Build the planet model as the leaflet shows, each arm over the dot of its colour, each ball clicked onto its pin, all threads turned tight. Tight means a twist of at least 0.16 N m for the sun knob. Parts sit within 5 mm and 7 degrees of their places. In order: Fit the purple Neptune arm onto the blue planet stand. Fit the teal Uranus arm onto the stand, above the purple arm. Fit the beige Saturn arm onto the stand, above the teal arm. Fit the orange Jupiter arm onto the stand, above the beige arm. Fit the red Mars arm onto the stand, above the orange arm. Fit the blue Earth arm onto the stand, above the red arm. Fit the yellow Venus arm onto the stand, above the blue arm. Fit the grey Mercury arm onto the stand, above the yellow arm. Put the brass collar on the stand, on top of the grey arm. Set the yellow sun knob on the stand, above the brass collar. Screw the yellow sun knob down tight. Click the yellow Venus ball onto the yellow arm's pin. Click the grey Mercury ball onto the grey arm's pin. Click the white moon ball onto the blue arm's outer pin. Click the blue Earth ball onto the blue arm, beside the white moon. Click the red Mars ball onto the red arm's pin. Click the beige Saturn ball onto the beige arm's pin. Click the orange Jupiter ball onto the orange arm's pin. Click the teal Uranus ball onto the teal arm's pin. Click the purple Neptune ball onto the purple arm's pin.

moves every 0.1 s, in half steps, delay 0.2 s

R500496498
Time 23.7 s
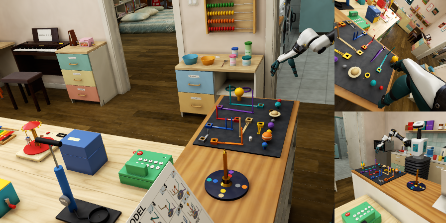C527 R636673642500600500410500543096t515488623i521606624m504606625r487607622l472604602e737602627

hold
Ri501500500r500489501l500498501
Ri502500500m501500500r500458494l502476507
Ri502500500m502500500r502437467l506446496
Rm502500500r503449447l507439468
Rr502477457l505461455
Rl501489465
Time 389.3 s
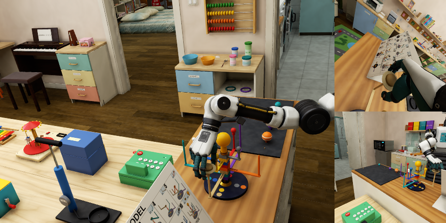C527 R515677466498600492442492419061t515509624i524585625m506585625r490540564l479539557e602643475

R494480499511502498500
R494492499
R494496497502500498500
hold
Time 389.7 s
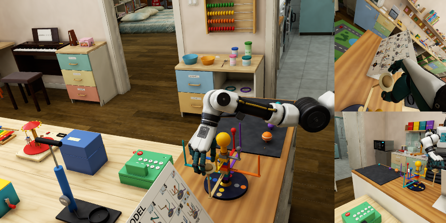C527 R515672466500600499441499419061t515509624i524585625m506585625r490540566l479539560e600640473

hold
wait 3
R492506499
R490508498
hold
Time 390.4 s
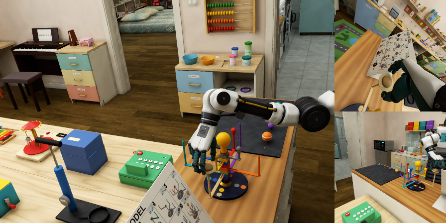C527 R515671466500600499441500419061t515509624i524585625m506585625r490540566l479539560e600639473

hold
hold
Rt500511500i500491500m500491500
Rt500513500i500488500m500488500
Rt500512500i500488500m500488500
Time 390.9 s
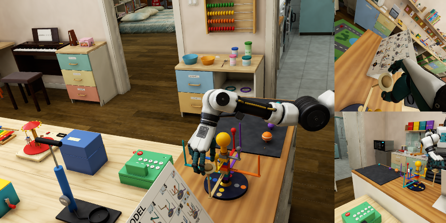C527 R514672466500600499441500419061t515509624i524585625m506585625r490540566l479539560e600639473

Rt500502500i500499500m500499500
Ri500498500m500498500
Rt500499500m501500500
Rt501505499i500495499m500496499r500500499l500500499
Rt501508499i500495499m500496499r500500497l501500497
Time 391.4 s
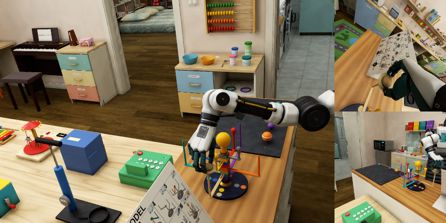C527 R514672466500600499441500419039t515520624i524574626m506575625r490540566l479539560e600639473

Rt500505499
Rt500504500i500497500m500497500r500500497l501500497
R493508495502500500500t500504500i500497500m500497500r500500497
R490516490507500497500t500505500i500497500l500501498
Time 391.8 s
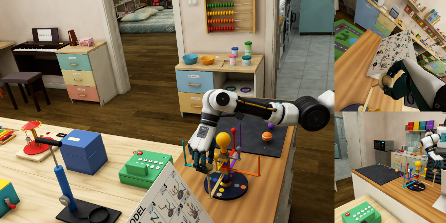C527 R514672466500600499441500419029t515525623i524569625m506570624r490540564l479539557e600639473

R486524485509500496500t500505499i499496499m500497499r500501498l500501498
R486524487507500495500i499495499m500497500r500501498l500501498
R488526490505500497500t501503500i499496500m500499501r500501498l500501498
R489530492505500497500t501502500i500498500m500500501
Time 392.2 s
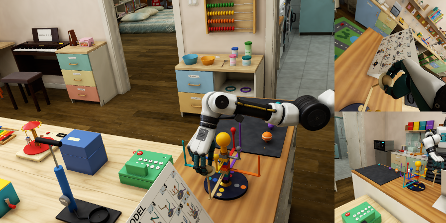C527 R514674465501600503441503419026t515526624i524568625m506567624r490540561l479540555e599637471

R489532494t501501500i500499500m500501500l500500501
R489534494503500496500t501501500m500501500r500500501
R491534496t501501500r500500502l500499502
R491534496t500501500r500500503l500499502
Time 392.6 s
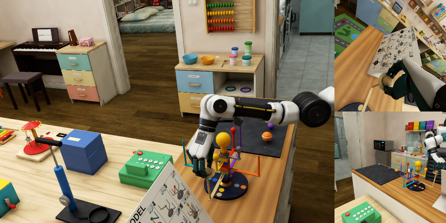C527 R513675464502600506441507419027t515524624i523566625m506567625r490541559l479541554e598632470

Ri500501501r500500503l501499502
Rt500501501m500501501l501500502
R494526499r500500502
R497514504496500499500l500500501
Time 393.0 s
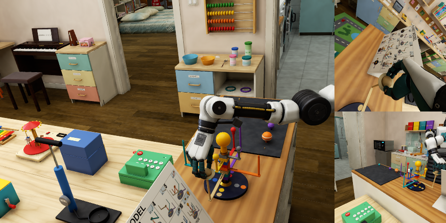C527 R512676464503600507441508419028t515523624i523565625m506567625r490541562l479539556e597631470

R501502508492500501500m500501500l500500501
R502492513489500504500
R502490513489500504500t500499500r500500501l500500501
R501494508
